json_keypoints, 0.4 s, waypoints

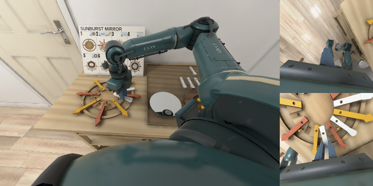R 384 -170 856, 0 0 -100, 46 -89 0, 13. L 328 247 975, -1 -1 -100, -3 -100 1, 0. Base. Head -37 46. Camera 93 -49 1189, 56 -42 -72, -61 -80 0
{"right": {"points": [383.5, -169.7, 975.6, 376.5, -155.5, 855.5, 391.4, -184.6, 855.6]}, "left": {"points": [329.8, 248.5, 1095.1, 327.8, 237.0, 975.3, 328.3, 257.0, 975.0]}, "base": [0.0, 0.0, 0.000], "head": [-0.650, 0.799]}

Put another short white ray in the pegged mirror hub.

{"right": {"points": [383.5, -169.8, 949.6, 379.2, -160.8, 829.5, 388.7, -179.3, 829.6]}, "left": {"points": [330.1, 248.5, 1095.1, 328.0, 236.7, 975.2, 328.5, 257.2, 974.9]}, "base": [-0.1, 0.1, 0.000]}
